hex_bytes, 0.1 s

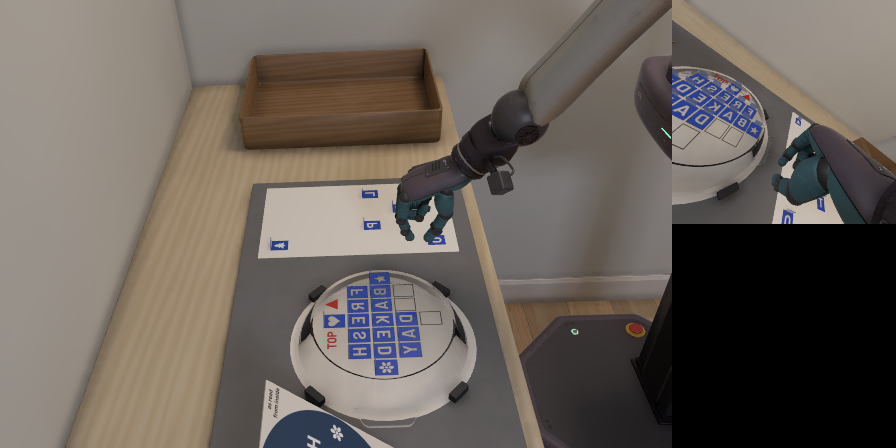R 99 655 769, -7 100 1, -99 -7 11, 4, tips 15 33 124, 16 61 125, 7 43 74, -10 41 64, -22 40 58. Base. Camera 750, -3 63 77, 100 4 0

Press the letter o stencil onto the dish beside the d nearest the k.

70D7C6862800800800F3F8008008008008008008008008008007F3802800800800800800800
